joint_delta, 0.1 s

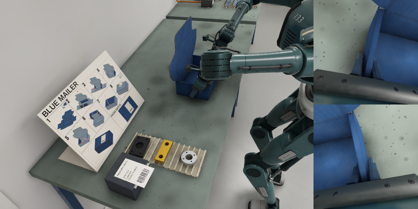R joints 84 35 -108 111 51 -69 89, 470 -114 24, 43 0 -90, -1 -100 -1, 16. L joints 98 31 -126 112 54 -57 97, 473 122 24, 44 -2 -90, -1 -100 2, 16. Torso joints 416. Base. Camera 195 972 773, 37 -65 -67, -91 -40 -11

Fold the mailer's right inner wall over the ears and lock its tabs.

R496488495498479483519495 L482493492493463497525500 T498
